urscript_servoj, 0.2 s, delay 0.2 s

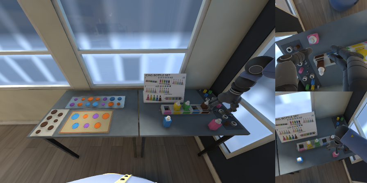R joints 121 61 -129 113 -75 9 56, 667 -461 973, 0 0 -100, 14 99 0, 55, tips 0 -39 177, 15 38 178, -15 38 178. Torso joints 704. Base. Camera 137 11 1527, 73 17 -66, 23 -97 -1
servoj([2.1085, 1.0660, -2.2431, 1.9676, -1.3021, 0.1517, 0.9750])
rq_move(163)
set_thumb([0.000, -0.039, 0.177])
set_index([0.015, 0.038, 0.178])
set_middle([-0.015, 0.038, 0.178])
set_torso([0.704])
set_base([0.000, 0.000, 0.0000])

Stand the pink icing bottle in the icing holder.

servoj([2.1258, 1.1421, -2.2854, 1.9842, -1.3065, 0.1142, 0.6426])
rq_move(162)
set_thumb([0.000, -0.040, 0.177])
set_base([0.000, 0.000, 0.0001])
